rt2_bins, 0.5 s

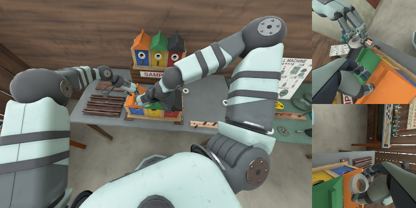R 422 -84 1048, 49 -26 -83, 10 97 -24, 44, tips 8 14 106, 19 69 106, 3 72 107, -9 32 70. L 522 -30 1011, 16 -8 -98, 44 90 0, 17, tips 13 -25 104, 20 -54 105, 5 -54 105, -9 -34 55. Base. Camera 117 -25 1519, 49 -19 -85, -35 -94 0

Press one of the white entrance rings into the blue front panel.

0 111 182 89 79 89 174 160 128 128 128 128 128 128 128 128 128 128 128 128 128 128 128 128 128 128 202 128 128 128 128 128 128 128 128 128 128 128 128 128 128 128
